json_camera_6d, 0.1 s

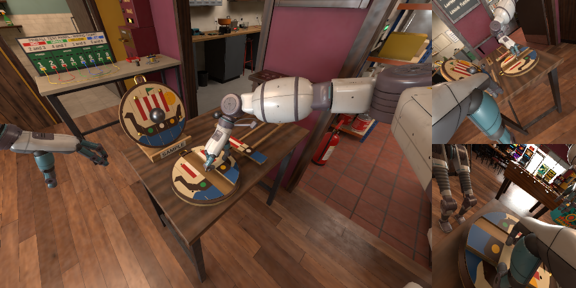R 9 85 708, 4 72 69, -72 50 -48, 29, tips 24 24 135, 24 92 136, 9 56 79. L -439 87 531, 0 76 66, -77 42 -49, 119, tips 21 14 152, 30 -130 154, 6 -130 154. Base. Head -23 41. Camera 1383, 0 -76 -65
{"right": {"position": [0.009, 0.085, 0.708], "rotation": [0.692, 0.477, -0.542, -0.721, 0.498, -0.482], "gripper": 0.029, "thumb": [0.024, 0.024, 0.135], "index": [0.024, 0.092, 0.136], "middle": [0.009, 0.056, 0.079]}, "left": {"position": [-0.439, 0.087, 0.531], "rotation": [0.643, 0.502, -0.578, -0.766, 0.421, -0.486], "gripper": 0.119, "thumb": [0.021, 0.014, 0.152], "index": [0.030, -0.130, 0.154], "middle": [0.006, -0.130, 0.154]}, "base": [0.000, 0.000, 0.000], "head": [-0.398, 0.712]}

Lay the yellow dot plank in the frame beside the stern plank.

{"right": {"position": [0.009, 0.090, 0.712], "rotation": [0.692, 0.480, -0.539, -0.720, 0.503, -0.477], "gripper": 0.014, "thumb": [0.025, 0.040, 0.131], "index": [0.026, 0.077, 0.131], "middle": [0.009, 0.056, 0.079]}, "left": {"position": [-0.439, 0.087, 0.530], "rotation": [0.643, 0.502, -0.578, -0.766, 0.421, -0.486], "gripper": 0.119, "thumb": [0.021, 0.014, 0.152], "index": [0.030, -0.130, 0.154], "middle": [0.006, -0.130, 0.154]}, "base": [0.000, 0.000, 0.000], "head": [-0.397, 0.711]}
